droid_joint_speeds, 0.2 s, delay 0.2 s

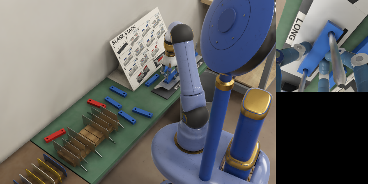R joints 41 30 -14 105 8 46 -51, 335 -363 52, -2 -2 -100, 99 -14 -2, 20, tips 0 -28 147, 7 10 143, -10 10 143. Torso joints 516. Base. Camera -226 1026 1379, 34 -63 -70, -88 -47 -1

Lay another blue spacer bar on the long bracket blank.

[0.00, 0.00, 0.00, 0.00, 0.00, 0.00, 0.00, 0.68, 0.000, -0.030, 0.001, 0.085, 0.032, 0.012, -0.067, 0.027, 0.012, 0.000, 0.000, 0.000, 0.00]
